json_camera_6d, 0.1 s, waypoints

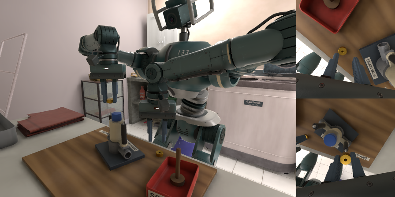R -133 2 565, 0 98 22, -100 -1 6, 23. L 29 127 524, 0 97 23, -99 -2 10, 32. Base. Camera 1125, 0 -97 -23
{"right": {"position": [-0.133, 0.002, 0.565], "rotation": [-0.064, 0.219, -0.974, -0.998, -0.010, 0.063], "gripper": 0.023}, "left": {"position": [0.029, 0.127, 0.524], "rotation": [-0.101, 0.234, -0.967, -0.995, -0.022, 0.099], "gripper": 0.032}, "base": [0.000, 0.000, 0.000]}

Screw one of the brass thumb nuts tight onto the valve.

{"right": {"position": [-0.134, 0.002, 0.566], "rotation": [-0.063, 0.218, -0.974, -0.998, -0.010, 0.062], "gripper": 0.000}, "left": {"position": [0.037, 0.149, 0.531], "rotation": [0.040, 0.234, -0.971, -0.999, 0.012, -0.038], "gripper": 0.032}, "base": [0.000, 0.000, 0.000]}
